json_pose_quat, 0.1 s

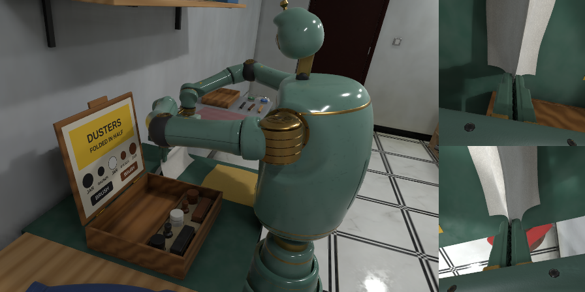R 555 -216 102, 2 2 -100, 100 8 2, 2. L 538 -3 103, 2 -1 -100, -100 -8 -2, 2. Base. Camera -28 924 688, 31 -85 -43, -92 -39 10
{"right": {"position": [0.555, -0.216, 0.102], "rotation": [0.000, 0.680, 0.734, 0.011], "gripper": 0.002}, "left": {"position": [0.538, -0.003, 0.103], "rotation": [0.003, -0.734, 0.679, -0.011], "gripper": 0.002}, "base": [0.000, 0.000, 0.000]}

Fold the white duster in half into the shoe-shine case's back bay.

{"right": {"position": [0.543, -0.209, 0.150], "rotation": [0.003, 0.676, 0.736, 0.010], "gripper": 0.000}, "left": {"position": [0.525, 0.002, 0.150], "rotation": [0.007, -0.734, 0.679, -0.009], "gripper": 0.000}}
